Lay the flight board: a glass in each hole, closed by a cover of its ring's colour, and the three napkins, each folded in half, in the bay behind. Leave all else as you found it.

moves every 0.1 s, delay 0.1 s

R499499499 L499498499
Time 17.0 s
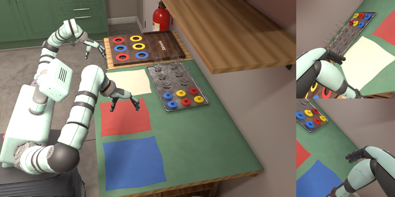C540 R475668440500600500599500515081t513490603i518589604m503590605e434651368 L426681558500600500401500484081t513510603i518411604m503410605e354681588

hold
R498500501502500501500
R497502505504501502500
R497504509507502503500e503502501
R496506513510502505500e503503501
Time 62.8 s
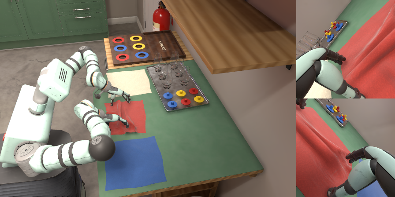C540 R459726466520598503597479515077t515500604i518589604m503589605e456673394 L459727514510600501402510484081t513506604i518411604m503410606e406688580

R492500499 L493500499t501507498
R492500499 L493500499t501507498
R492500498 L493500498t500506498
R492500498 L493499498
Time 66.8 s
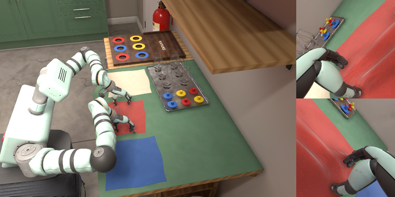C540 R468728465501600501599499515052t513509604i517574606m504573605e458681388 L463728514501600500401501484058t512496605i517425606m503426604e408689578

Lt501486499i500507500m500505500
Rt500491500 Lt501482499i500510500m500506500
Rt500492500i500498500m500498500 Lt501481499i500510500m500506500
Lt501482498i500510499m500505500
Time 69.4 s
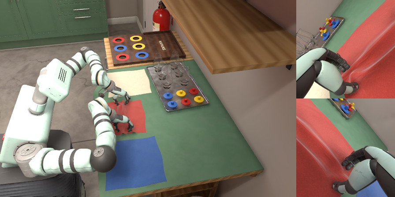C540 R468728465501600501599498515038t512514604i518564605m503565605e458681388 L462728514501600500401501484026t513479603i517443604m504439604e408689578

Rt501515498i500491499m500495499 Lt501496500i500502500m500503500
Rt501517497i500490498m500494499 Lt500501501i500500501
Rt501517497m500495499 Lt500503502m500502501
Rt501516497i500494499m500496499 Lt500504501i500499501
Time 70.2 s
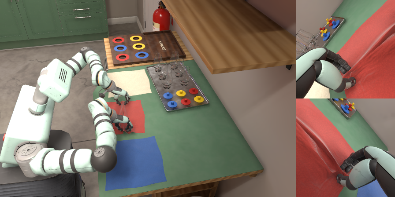C540 R468728465502600501599498515013t513530602i518553604m504557604e458681388 L463728514502600500401502484020t513475603i517443605m504441605e408689579

Lt499511501m500496500
Rt500496502 Lt499512501i501495500
Rt500496502i500502501m500499501 Lt499513501i501495500
Lt500512501m500498501
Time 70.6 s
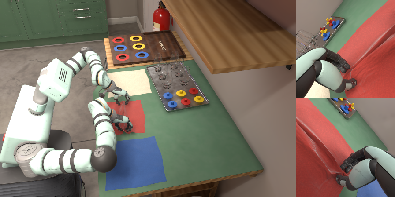C540 R468728466502600501599498516015t513528603i518554604m504557604e458681388 L463728514502600500401502484027t513478604i518439605m504438605e408689578

Lt500513501
Rt499495501 Lt500504501i500499500
Rt499494501i500503500m500501500 Lt500494500i499505500m500501500
Rt499492501i500504500m500502500 Lt501487498i499509499m500503499
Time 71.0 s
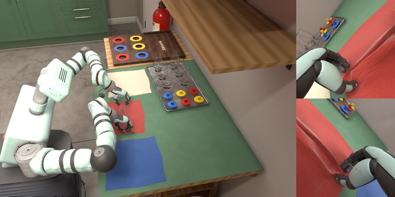C540 R468728465502600501599498515015t513528603i518555605m504557605e458681388 L463728514501600500401502484031t513481604i518436605m504438605e408689578

Rt499491501i500505500m500503500 Lt501484496i499511498m500505498
Rt499490502i500504501 Lt501485496i500508498m500506499
Rt499489502i500504501m500502501 Lt501491498i500503499
Rt499487502m500503501 Lt500501501i500500501m500501501
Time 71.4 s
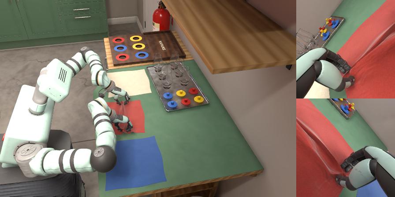C540 R468728466502600501599498515019t513526603i518557605m504559604e458681388 L463728514501600500401501484010t514467601i517446603m504443604e408689578

Rt499486502i500505501 Lt499504502i500498501
Rt499486502 Lt499505502
Rt499486501m500502501 Lm500501501
Rt499486501i500503500 Lt500503501
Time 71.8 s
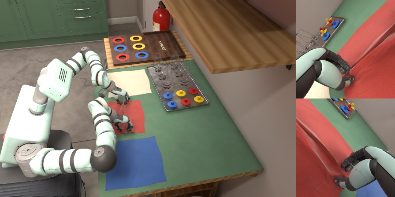C540 R468728466502600501599498515025t513523604i518560605m504560605e458681388 L463728514502600500401502484013t513469603i517446604m504443604e408689579

Rt500485501 Lt500504501i500498501
Rt500487501
Lt500504501
Rt500496501i500499500m499500500
Rt500505499i500495499m500498499 Lt500505501i500498500
Rt501511498i500491498m500496499 Lt500507501m500499500
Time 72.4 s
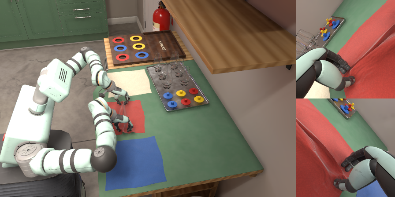C540 R468728466501600501599498515029t513520604i518562605m503560605e458681388 L463728514502600500401502484015t513471603i517445605m504443605e408689579

Rt501515497i500489498m500495499 Lt500507501i500497500
Rm500495499 Li500500501m500502501
Rt501512497i500495499m500495499 Lt500500501i500501500m500501500
R499501499t501507498i500496499m500495500 Lt500493498i500504499m500502499
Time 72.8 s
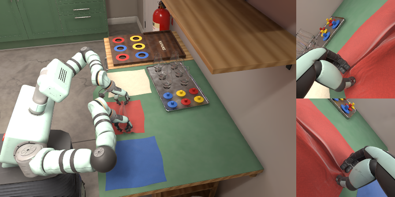C540 R468728465501600501599498515009t513532602i518551603m503555604e458681388 L463728514502600500401502484017t513474603i517445605m504443605e408689578

Rt501505499i500496499m500495500 Lt501487496i500508498m500504499
Rt500504499 Lt501487496m500504499
Rt500504499i500496499m500495499
Rt500503499 Lt501494499i500506499m500503500
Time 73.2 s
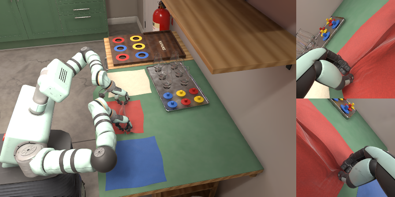C540 R468728465502600501599498515002t514536601i518549603m503553604e458681388 L463728514502600500401502484004t514464601i517449604m504447604e408689579

R498500499t500504499i499496499
Rt500505499i499495499m500496500 Li500507498m500503499
Lt500493498i500508498m500504499
Rt500505498i500494498m500496499 L498500499
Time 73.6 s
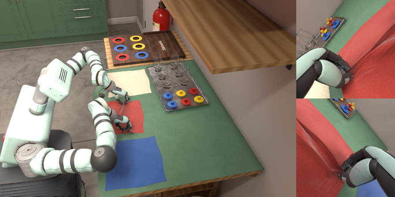C540 R468728465502600501599498515001t514536601i517549604m503550604e458681388 L463728514502600500401502484002t514463602i518449604m504449604e408689579

Rt500506498i500493498
Lt500493497i499508497m500503499
Li499509497
Rt500507498m501496500
L499500500
Ri500492497m500496499
R498500500t501508497 Lm500503499
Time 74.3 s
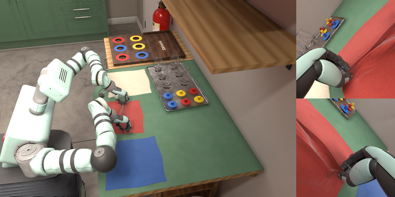C540 R468728465502600501599498515000t514537602i518549604m504548605e458681388 L463728514502600500401502484000t514462602i517450604m504450604e408689579

Ri499491497m500496498
hold
hold
hold
hold
R499500499
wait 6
R498497499 L499496499
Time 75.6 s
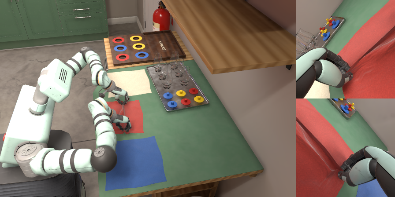C540 R468728465502600501599498515000t514536602i517549604m504547604e458681388 L463728514502600500401502484000t514463602i517450604m503450604e408689579

R498493499 L499493499
R499490500i500491497 L499490499
R499490500 L499489499m500503499
R499490499m500496499 L499490500
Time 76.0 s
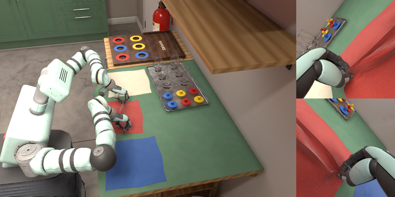C540 R468725466501600500599499516000t514536602i517548605m504547604e457679388 L463725514501600500401501484000t514463602i517450604m503450604e408687578

R500490499 L499490500t501492497
R501487500500500498500t500509496 L500486499500500498500
R501482500500500497500e500499500 L501482499501500497500
R501480499501500496500i499491497e499498499 L500481500501500496500
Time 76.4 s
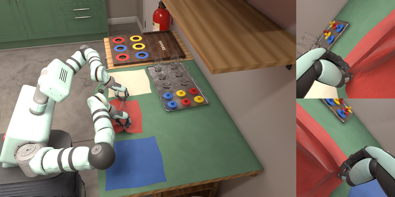C540 R469719466504600500599496515000t514536602i518548605m503546604e457676388 L463719514504600501401504484000t514462602i517450604m503450604e408685578

R502481499501500496500 L500481500501500496500m500504499
R502481500501500496500 L500480500501500496500
R502481500500500496500 L501480500501500496500
R502481500500500496500t501510496m500496498 L501481500501500496500
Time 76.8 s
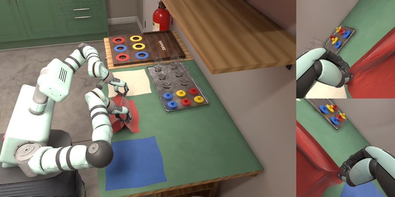C540 R470711466510600501598490515000t514536602i517548605m503546604e455672387 L464711514510600502402510484000t514463602i517450604m503450604e407681578

R502480500501500496500 L501481499500500496500
R502481499501500496500 L501480499500500496500
R502481499501500495500 L500480500501500495500
R502481500501500495500 L500481500501500495500
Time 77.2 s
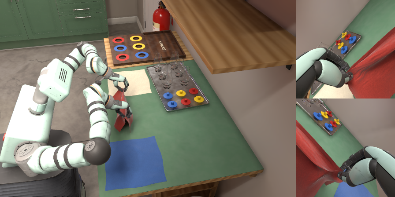C540 R472703466516599503597484515000t514536602i517548605m503546604e453668387 L465703515516599503403516485000t514463602i517450604m503451604e406679577

R502480500501500496500 L501481499501500496500
R502480499501500496500 L501481499501500496500
R502481499501500496500 L500480499501500496500
R502481500501500496500 L500480500501500496500
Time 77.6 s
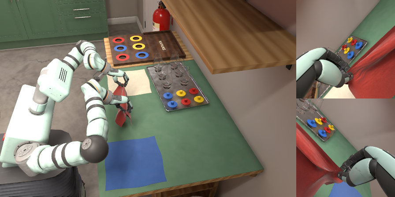C540 R473695466522597504596478515000t514536602i517548605m503546604e452665387 L466695515522597504404523485000t514463602i517450604m503451604e406676576

R502482500500500496500 L500482500500500496500
R500488500 L500489500
hold
hold
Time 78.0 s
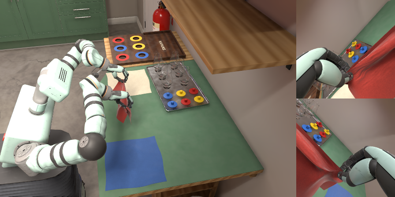C540 R474690466526597504595474515000t514536602i517548605m503546604e451663387 L466690515525597504405526485000t514463602i517450604m503451604e405675576

hold
L499498499
hold
Li500509497
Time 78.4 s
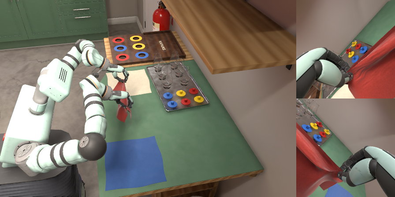C540 R474690466526597504595474515000t514536602i517548605m503546604e451663387 L466690515526597504405526485000t514463602i517450604m503451604e405675576

hold
hold
hold
hold
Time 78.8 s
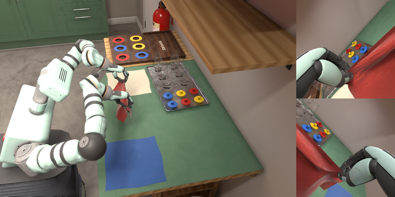C540 R474690466525597504595474515000t514536602i517548605m503546604e451663387 L466690515525597504405526485000t514463602i518451605m503451604e405675576

hold
hold
hold
hold
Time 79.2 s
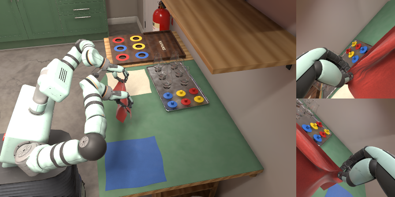C540 R474690466525597504595474515000t514536602i517548605m503546604e451663387 L466690515525597504405526485000t514463602i518451605m503451604e405675576

hold
hold
hold
hold
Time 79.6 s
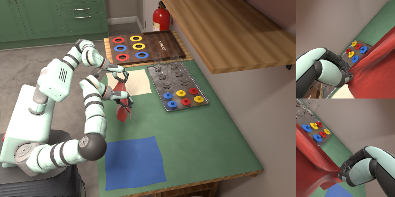C540 R474690466525597504595474515000t514536602i517548605m503546604e451663387 L466690515525597504405526485000t514463602i518451605m503451604e405675576

hold
hold
hold
hold
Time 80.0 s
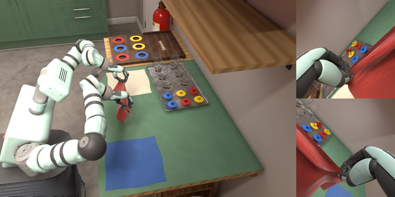C540 R474690466525597504595474515000t514536602i517548605m503546604e451663387 L466690515525597504405526485000t514463602i518451605m503451604e405675576

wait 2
B500501500
B501505500
B502511500
B503518500
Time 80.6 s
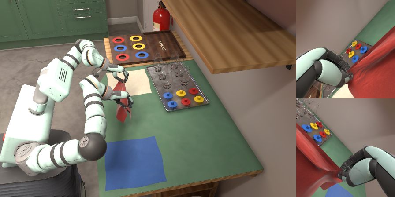C540 R474690467526597504595474515000t514536602i517548605m503546604e451663390 L466690516526597504405526485000t514463602i518451605m503451604e405675578

R499499502 L499499502500500500500 B504524500
B505530500
B506536500
B507541500
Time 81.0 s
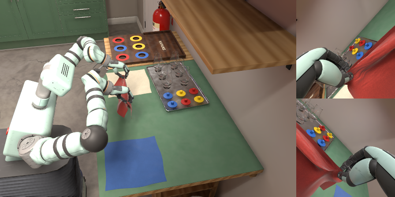C540 R474690479525597504595474515000t514536602i517548605m503546604e451663403 L467690527525597504405526485000t514463602i518451605m503451604e406675591

B508546500
R499498501 B509550499
B510554499
B510559500
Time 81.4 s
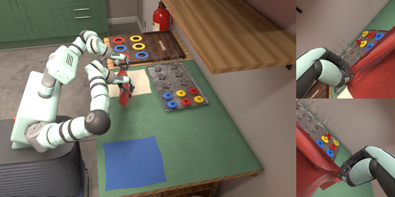C540 R475690500525597504595474515000t514536602i517548605m503546604e451663425 L467690549525597504405526485000t514463602i518451605m503451604e406675614

B510562500
B511564500
B512567500
B512569500
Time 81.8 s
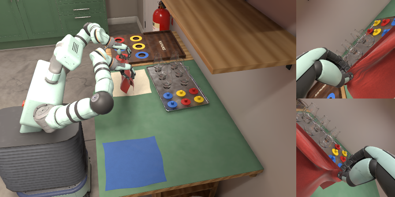C540 R475690529526597504595474515000t514536602i517548605m503546604e452663454 L467690577526597504405526485000t514463602i518451605m503451604e407675642

B512570500
B512570499
B512570499
B512570500
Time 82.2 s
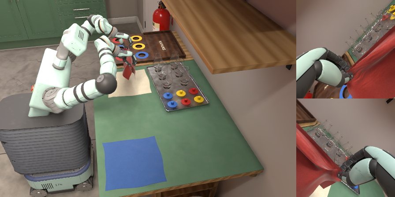C540 R476690560525597504595474515000t514536602i517548605m503546604e452663485 L468690609525597504404526485000t514463602i518451605m503451604e408675674

B512569500
B512567500
B511565500
B510562500
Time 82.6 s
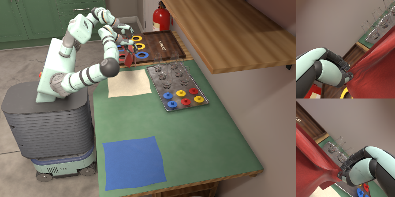C540 R476690591525597503595474515000t514536602i517548605m503546604e452663516 L469690640525597504404526485000t514463602i518451605m503451604e408675705

B510559499
B510555499
B509551500
B508547500
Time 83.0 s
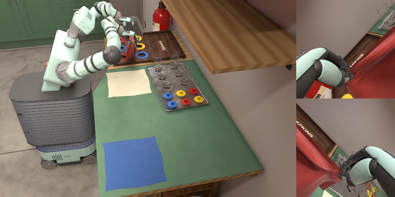C540 R477690617526597503596474515000t514536602i517548605m503546604e453663541 L469690666525597504404526485000t514463602i518451605m503451604e409675730

B507541500
B506536500
B505531500
B504525500
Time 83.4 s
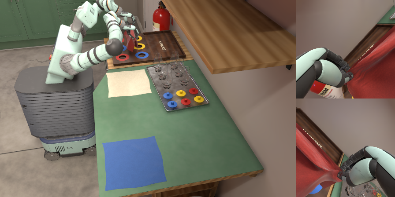C540 R477690635526597503596474515000t514536602i517548605m503546604e453663557 L470690684525597504404526485000t514463602i518451605m503451604e409675746

B503519500
B502512500
B501506500
hold
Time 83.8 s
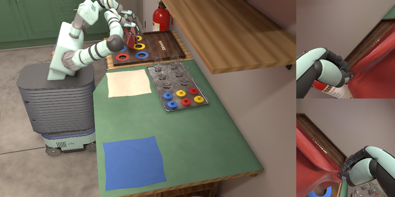C540 R477690643526597503596474515000t514536602i517548605m503546604e453663563 L470690691525597504404526485000t514463602i518451605m503451604e409675752

hold
hold
hold
hold
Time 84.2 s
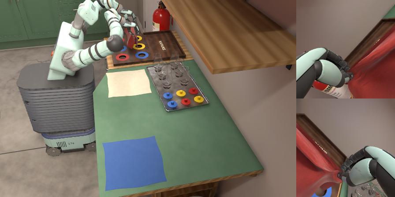C540 R477690642525597504596474515000t514536602i517548605m503546604e453663564 L470690691525597504404526485000t514463602i518451605m503451604e409675753

hold
hold
hold
hold
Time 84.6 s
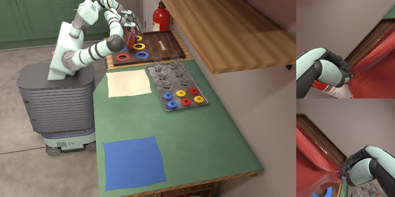C540 R477690642526597504596474515000t514536602i517548605m503546604e453663564 L470690691525597504404526485000t514463602i518451605m503451604e409675753

hold
hold
hold
R512502501 L511501501
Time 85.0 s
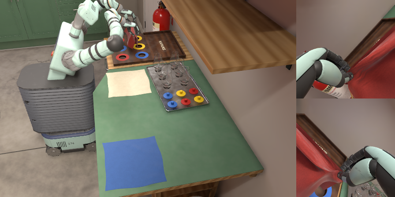C540 R477690642525597504596474515000t514536602i517548605m503546604e453663563 L470690691525597504404526485000t514463602i518451605m503451604e409675753

R525505504500500501500 L523504503500500501500
R531506505 L529507504
R530505504500500501500 L528506504500500501500
R528505504 L526505504
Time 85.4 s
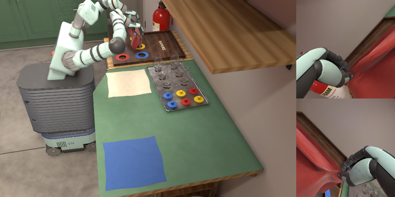C540 R488693644524597503596476515000t514536602i517548605m503546604e457670566 L480693693524597504404524485000t514463602i518451605m503451604e415679750

R528505504 L526505504500500500500
R529505505501499500500 L527505504
R529506504501499501500 L526506504500500500500
R523508503500500501500 L521507503500500501500
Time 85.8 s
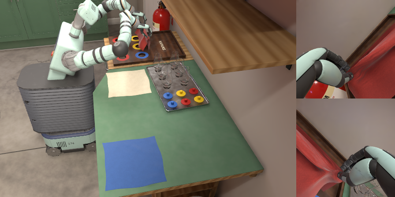C540 R501696646522597504596478515000t514536602i517548605m503546604e460676569 L492696695522597504404523485000t514463602i518451605m503451604e420683747

R516508502 L515508502
R512508502500500500500 L512508501500500500500
R512509502 L512509502
R513508501500500502500 L513509502499500502500
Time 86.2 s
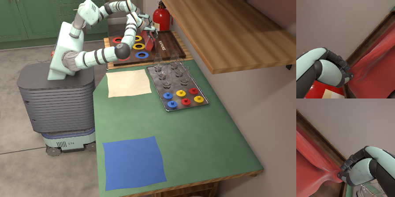C540 R509700647521598503597479515000t514536602i517548605m503546604e461680571 L500700696521598504403521485000t514463602i518451605m503451604e423686746

R514508502500500504500 L514507502499500504500
R514507502500500504500 L514506502500500504500
R513506501499500504500 L514506501500500504500
R513506501499500504500 L514506501499500504500
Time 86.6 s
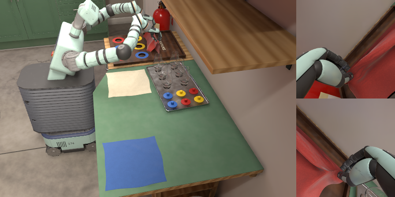C540 R516705648515599502598485515000t514536602i517548605m503546604e462683575 L506704697515599503402515485000t514463602i518451605m503451604e427688742

R513505502500500503500 L513506502499500503500
R508503501500500502500 L507503501500500502500
hold
hold
